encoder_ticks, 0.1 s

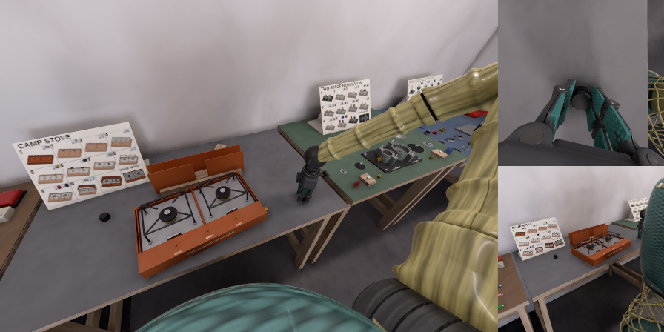R joints 140 53 5 123 -83 -42 -19, 555 -428 21, 0 0 -100, -90 44 0, 31. Torso joints 677. Base. Head -18 43. Camera 129 -27 692, 70 -23 -68, -31 -95 0
3645,2646,2104,3446,1101,1572,1837,31,677,0,0,2048,1844,2533

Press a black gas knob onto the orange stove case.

3649,2644,2103,3449,1104,1571,1837,23,678,0,0,2048,1844,2533
